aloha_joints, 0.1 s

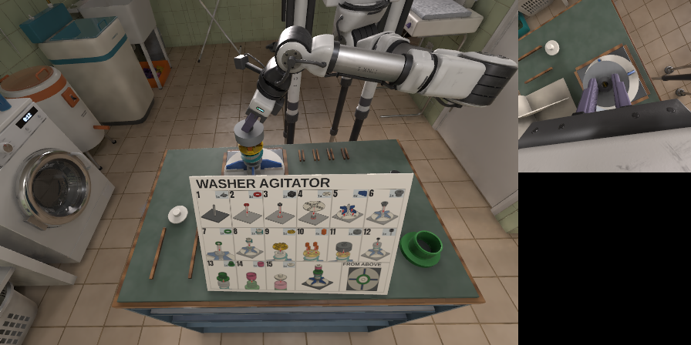R joints -28 97 73 126 72 69 5, 510 -323 228, -13 -48 -87, -97 25 0, 25. Torso joints 680. Base. Camera 996 -269 627, -62 -5 -78, 0 100 -7
[-0.493, 1.697, 1.278, 2.205, 1.252, 1.208, 0.079, 0.23, 0.680, 0.000, 0.000, 0.000]

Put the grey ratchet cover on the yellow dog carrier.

[-0.495, 1.687, 1.298, 2.214, 1.272, 1.196, 0.079, 0.00, 0.680, 0.000, 0.000, 0.000]
